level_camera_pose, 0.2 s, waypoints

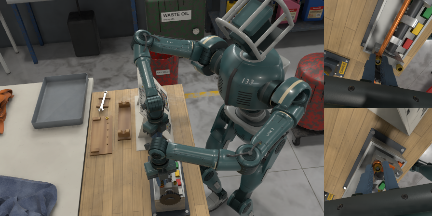R -76 1069 946, 0 100 1, 67 -1 74, 21. L -57 1071 722, 0 100 2, 95 -1 30, 12. Base. Camera 1257, -4 68 73, 100 5 0
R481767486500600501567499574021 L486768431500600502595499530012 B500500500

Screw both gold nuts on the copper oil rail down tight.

R481767486499600501529499596021 L486768430499600502599501483000
